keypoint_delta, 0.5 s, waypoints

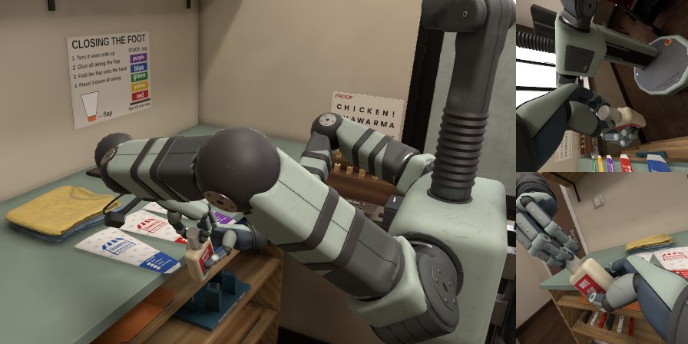R -88 468 782, -50 30 -81, -87 -18 46, 22, tips 12 20 104, 17 55 105, 3 55 105, -11 54 102. L -93 404 751, 7 91 41, -100 5 7, 15, tips 10 -24 104, 19 -53 106, 4 -50 105, -11 -45 102. Base. Camera 1331, 2 35 94, 100 -4 0

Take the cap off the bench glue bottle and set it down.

R500500500487496506513502493t500529488i499482494m500491496r501494498 L499500498520505485481495514t511480493i498516494m500505498r500500500 B500500500
